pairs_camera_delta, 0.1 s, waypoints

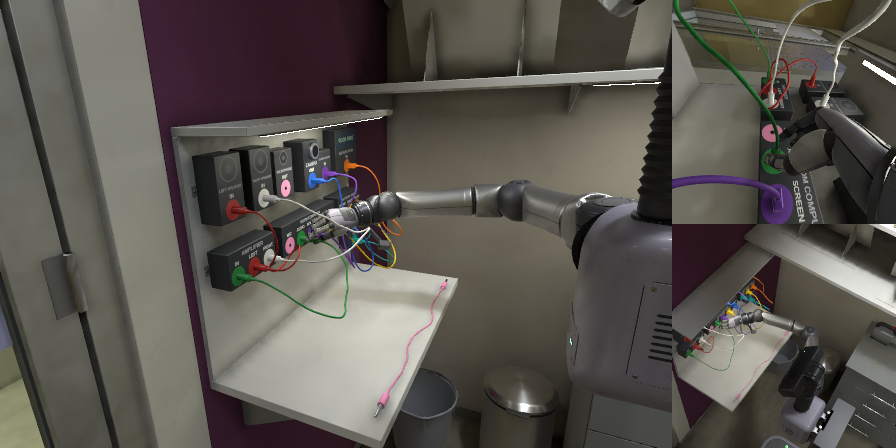R -54 36 949, -79 53 29, -47 -24 -85, 12, tips 12 22 105, 12 56 105, 5 37 62, -8 34 55. Base. Camera 534, -4 -95 -30

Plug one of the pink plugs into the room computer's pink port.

position x=+84 y=-27 z=-11 rotation rx=-0.1 ry=-0.3 rz=+0.1 grip=-8 thumb thumb_x=+0 thumb_y=+7 thumb_z=-1 index index_x=+1 index_y=-5 index_z=-1 middle middle_x=+0 middle_y=+0 middle_z=+0 ring ring_x=+0 ring_y=+0 ring_z=+0 | base forward=+0 left=+0 turn_left=+0.0
